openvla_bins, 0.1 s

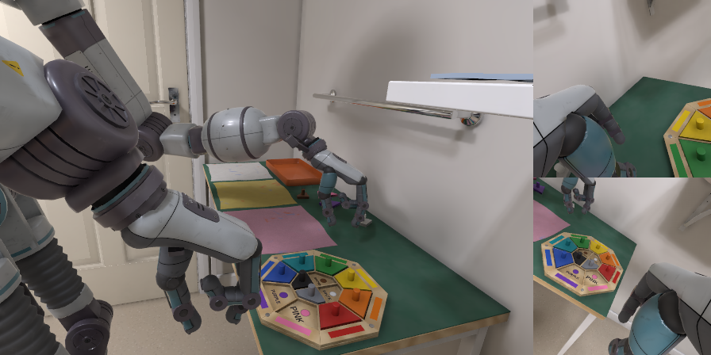R -63 162 356, -4 95 32, 96 -5 27, 14, tips 22 33 153, 23 82 155, 9 54 93. L 184 99 715, 1 99 11, -97 -2 23, 18, tips 21 -31 153, 23 -85 155, 9 -54 93. Base. Camera 1128, 3 -95 -31

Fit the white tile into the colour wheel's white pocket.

128 128 128 128 128 128 31 128 128 128 128 128 128 128 128 128 131 127 134 128 116 124 38 128 128 128 128 128 128 128 128 128 128 128 128
